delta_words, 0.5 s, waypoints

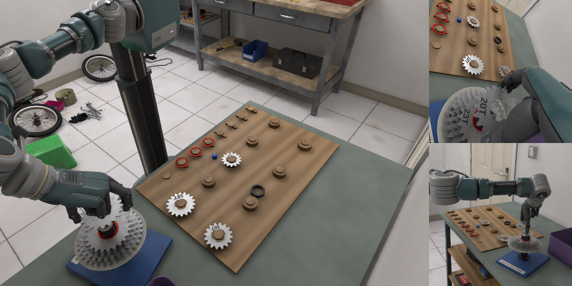R -248 476 330, 1 100 0, 94 -1 34, 80, tips 15 -1 124, 23 94 126, 6 94 125, -10 42 58, -22 41 53. Base. Camera 653, -2 67 74, 100 4 0

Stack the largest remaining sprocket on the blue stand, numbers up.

R left 5 down 8 near 4 tipaway 0 close 15t500506501i501497501m500497500r500499501l500500500 B500500500
